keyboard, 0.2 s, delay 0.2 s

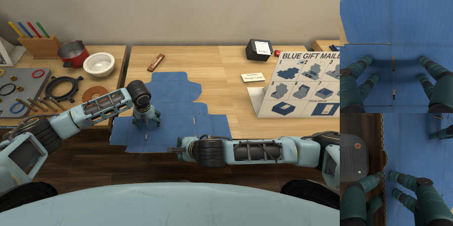R 50 583 169, -26 91 33, -2 -34 94, 0, tips 18 -18 129, 19 -6 124, -19 -2 126, -19 -14 129. L -105 615 301, 0 100 0, 100 0 1, 79, tips 18 46 132, 19 -50 132, -19 -41 131, -19 49 132. Base. Head 0 60. Camera 633, 0 87 49, 100 0 0

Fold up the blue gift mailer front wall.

R> r2 w16 k13 L> z5
